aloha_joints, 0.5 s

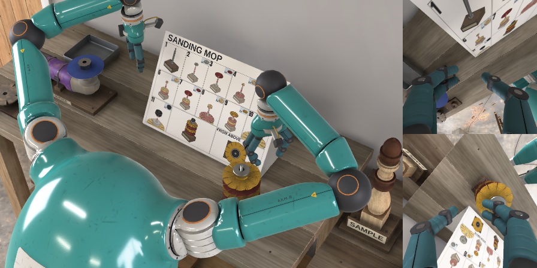R joints 118 81 -59 121 114 -103 -70, 408 -211 206, 0 -1 -100, -78 63 -1, 44, tips 0 -31 145, 12 30 146, -12 30 147. L joints 124 82 -70 98 -71 105 -82, 501 281 227, 0 0 -100, -64 -77 0, 42, tips 0 30 145, 12 -29 146, -12 -29 147. Torso joints 373. Base. Camera -601 -761 1468, 56 42 -72, 57 -82 -3
[2.158, 1.427, -1.216, 1.705, -1.242, 1.835, -1.440, 0.33, 0.000, 0.030, 0.145, 0.012, -0.029, 0.146, -0.012, -0.029, 0.147, 2.067, 1.419, -1.033, 2.109, 1.993, -1.797, -1.222, 0.35, 0.000, -0.031, 0.145, 0.012, 0.030, 0.146, -0.012, 0.030, 0.147, 0.373, 0.000, 0.000, 0.000]

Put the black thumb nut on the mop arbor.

[2.156, 1.427, -1.217, 1.705, -1.242, 1.834, -1.440, 0.34, 0.000, 0.030, 0.145, 0.012, -0.029, 0.146, -0.012, -0.029, 0.147, 1.945, 1.530, -1.071, 1.955, 1.869, -1.765, -1.341, 0.34, 0.000, -0.031, 0.145, 0.012, 0.030, 0.146, -0.012, 0.029, 0.147, 0.374, 0.000, 0.000, 0.000]
